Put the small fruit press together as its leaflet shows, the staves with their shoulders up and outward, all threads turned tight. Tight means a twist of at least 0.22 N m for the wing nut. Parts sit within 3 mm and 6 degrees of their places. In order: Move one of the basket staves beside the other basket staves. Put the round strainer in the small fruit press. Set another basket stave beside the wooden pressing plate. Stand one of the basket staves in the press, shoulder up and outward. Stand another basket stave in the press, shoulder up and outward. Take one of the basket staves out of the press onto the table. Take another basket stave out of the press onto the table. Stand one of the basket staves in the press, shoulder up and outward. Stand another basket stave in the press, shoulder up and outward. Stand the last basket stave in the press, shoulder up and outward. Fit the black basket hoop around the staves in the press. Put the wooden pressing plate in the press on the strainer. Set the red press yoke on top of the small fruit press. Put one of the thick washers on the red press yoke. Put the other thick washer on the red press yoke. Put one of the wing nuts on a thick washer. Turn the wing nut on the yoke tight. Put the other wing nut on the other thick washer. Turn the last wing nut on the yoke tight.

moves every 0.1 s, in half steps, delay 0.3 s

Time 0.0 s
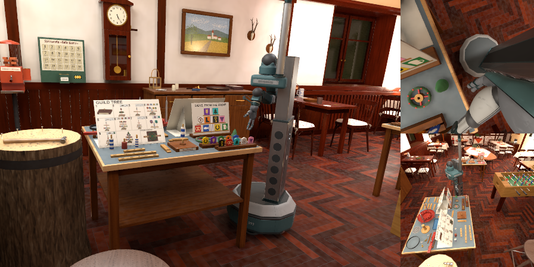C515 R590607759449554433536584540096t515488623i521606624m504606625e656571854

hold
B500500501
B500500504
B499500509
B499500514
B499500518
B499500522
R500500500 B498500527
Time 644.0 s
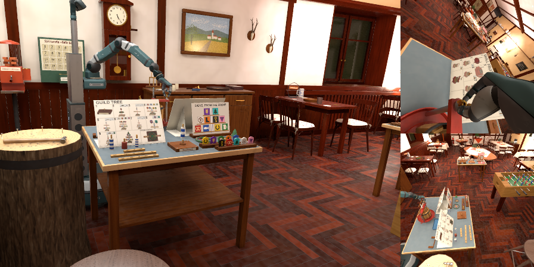C515 R438574825497599484599500483004t515533624i516561626m507544567e339479864

R500502500
hold
hold
Rt500503499i500497499
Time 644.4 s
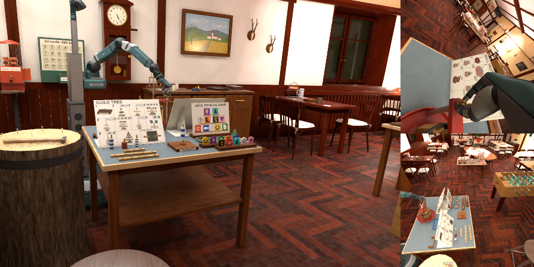C515 R439575825497599483599500483004t516533625i516561626m507544567e339480864

Rt500501500i500500501
Rt500498500i500502500
Rt501496500i500504500
Rt500489500i500510499m500500502
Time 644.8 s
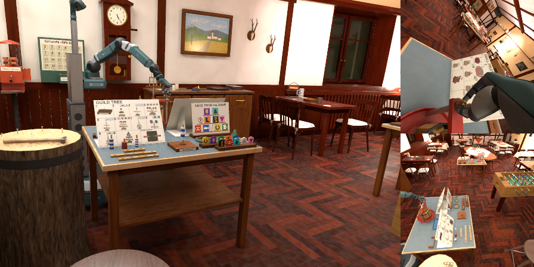C515 R439575825497599483599500483004t515533625i515561626m507544567e339480864

Rt500489500i500512499
Ri500508499m500501504
Rt500497500m500499505
Ri500499500m500499505
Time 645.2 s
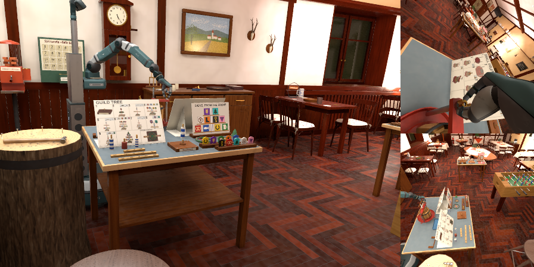C515 R439575825497599484599500483014t516527625i515568626m507544568e339480864

Ri500499500
R498496501502502499500
R496490502504506500500
R496488502507508501500
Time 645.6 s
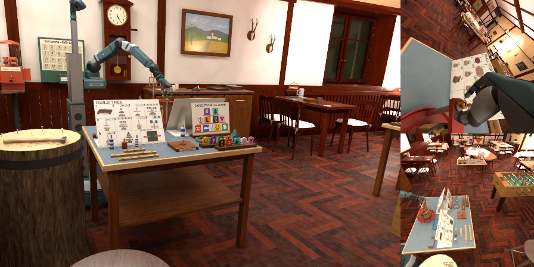C515 R439575825497599484599500483022t515521625i515573625m507543573e339480864

R496488502506508499500
R498490501504506500500
hold
hold
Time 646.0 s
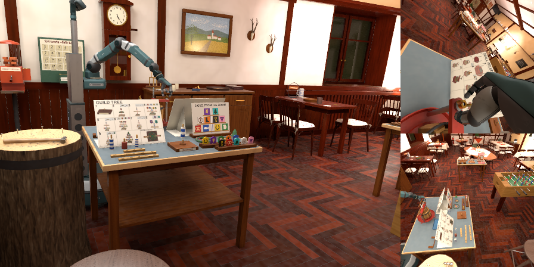C515 R438573825496599487598501479021t515521625i515572625m507543574e339479864

hold
R488500486500504500500
R476500474500506500500
R465500479500506500500
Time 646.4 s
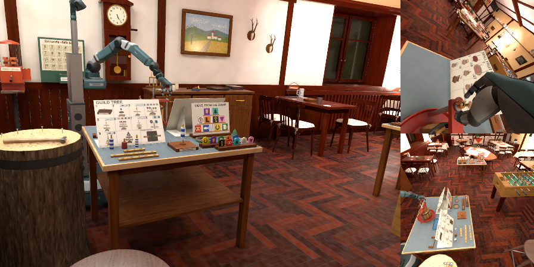C515 R438572825496599489597501477021t515521625i515572625m507543574e339478864

R459500494
R459500511
R467500528500498500500
R486500540500494500500i500495500
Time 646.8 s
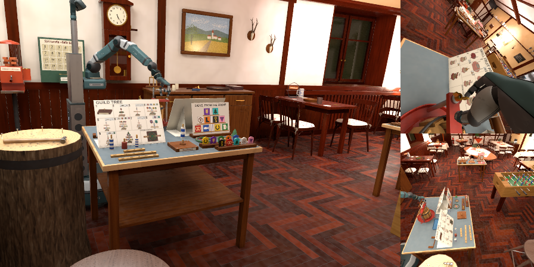C515 R433573822496599489596501474022t515521625i515575625m507543574e335475863

R506500544500492500500
R527502536501492502500i501495500
R538502523501494502500
R544502503
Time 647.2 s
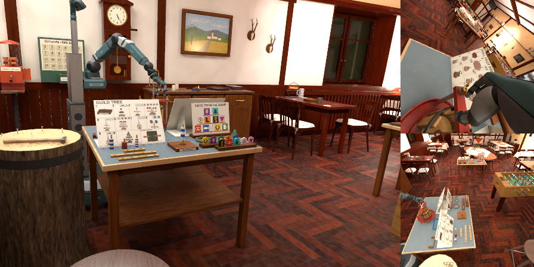C515 R427572827497599488597500476022t515521625i514574626m507543574e333471866

R542500486
R530500470500502500500i500503500
R513500458499506498500i499504500
R490500458499508498500i499505500
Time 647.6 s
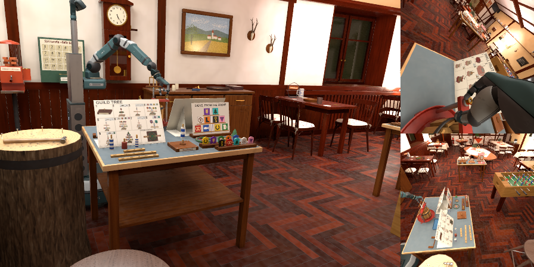C515 R435573830496599489598501479019t515521625i516568625m507543574e337476866

R472500465500508500500i499506501
R460500482i499504500
R455500500
R461500519
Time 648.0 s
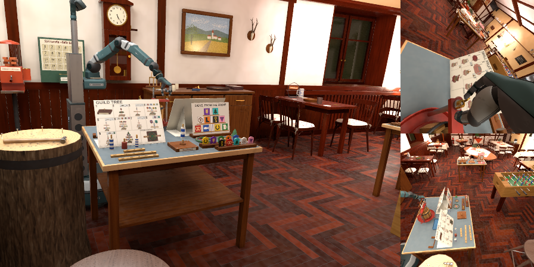C515 R436573823496599489597501475021t515522625i516572625m507543574e337478863

R472500534500498500500i500496500
R491502540500494500500i500494500
R511500541500492500500i501493500
R532500533501492502500i501494500
